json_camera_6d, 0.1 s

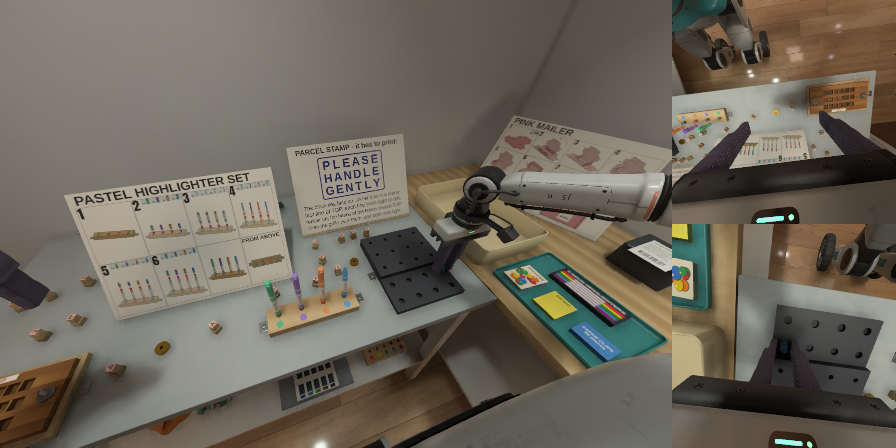R 292 115 615, 0 75 67, -95 20 -23, 26. L -398 91 226, 0 74 67, -94 22 -24, 128. Base. Head -19 42. Camera 1312, 0 -74 -67
{"right": {"position": [0.292, 0.115, 0.615], "rotation": [0.308, 0.635, -0.708, -0.951, 0.203, -0.232], "gripper": 0.026}, "left": {"position": [-0.398, 0.091, 0.226], "rotation": [0.327, 0.633, -0.701, -0.945, 0.220, -0.243], "gripper": 0.128}, "base": [0.000, 0.000, 0.000], "head": [-0.332, 0.734]}

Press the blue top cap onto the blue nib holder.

{"right": {"position": [0.292, 0.115, 0.614], "rotation": [0.308, 0.636, -0.708, -0.951, 0.203, -0.232], "gripper": 0.000}, "left": {"position": [-0.399, 0.091, 0.226], "rotation": [0.328, 0.633, -0.701, -0.945, 0.220, -0.243], "gripper": 0.128}, "base": [0.000, 0.000, 0.000], "head": [-0.329, 0.733]}
